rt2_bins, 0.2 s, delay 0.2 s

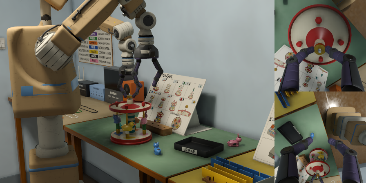R 370 -108 1111, 0 0 -100, -100 4 0, 37, tips 0 -27 145, 0 27 146. L 389 265 999, 0 0 -100, -87 48 0, 23, tips 0 19 145, 0 -21 146. Base. Camera -39 -1503 1356, 25 95 -18, 96 -26 -3

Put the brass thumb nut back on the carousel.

0 128 128 128 128 128 128 179 128 128 128 128 128 128 128 129 127 128 128 43 239 128 128 128 128 128 128 128 128 128
